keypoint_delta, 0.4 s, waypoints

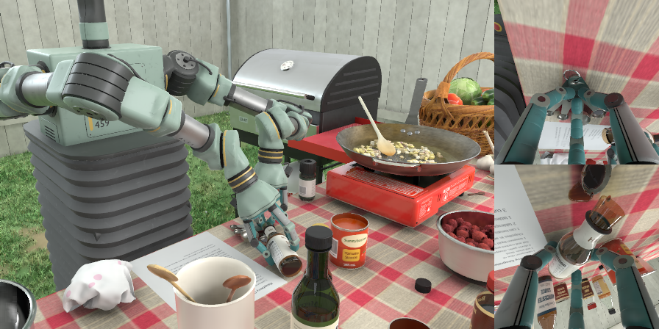R 75 466 777, 53 83 -18, 85 -50 18, 46, tips 0 -42 155, 21 13 146, -23 13 147. L 37 495 942, -9 98 -17, 99 7 -14, 7, tips 0 11 147, 10 -6 146, -10 -6 146. Camera 517, 0 35 94, 100 1 0

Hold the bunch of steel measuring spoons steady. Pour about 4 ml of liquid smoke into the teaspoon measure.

R499503500517489496491504493t500517498i501491498m500490498 L500502500504500499495499501t500502500i503499501m500500500
